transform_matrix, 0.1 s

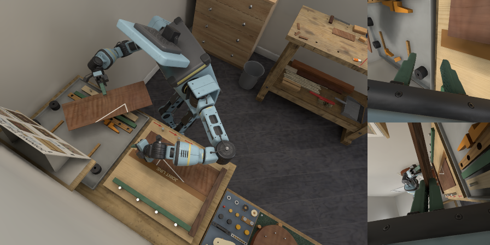R 501 -64 173, 9 98 -17, -6 -17 -98, 5. L 468 332 146, 39 -54 -75, -18 75 -63, 44. Base. Camera 527 778 1267, -29 -38 -88, -88 47 9
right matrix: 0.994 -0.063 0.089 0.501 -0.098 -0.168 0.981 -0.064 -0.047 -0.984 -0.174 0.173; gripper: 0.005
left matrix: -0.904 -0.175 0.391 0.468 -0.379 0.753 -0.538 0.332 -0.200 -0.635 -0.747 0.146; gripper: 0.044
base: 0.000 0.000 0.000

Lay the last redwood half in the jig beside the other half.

right matrix: 0.999 -0.021 0.041 0.492 -0.043 -0.072 0.996 -0.070 -0.018 -0.997 -0.073 0.173; gripper: 0.000
left matrix: -0.933 -0.124 0.339 0.474 -0.335 0.649 -0.684 0.301 -0.136 -0.751 -0.646 0.150
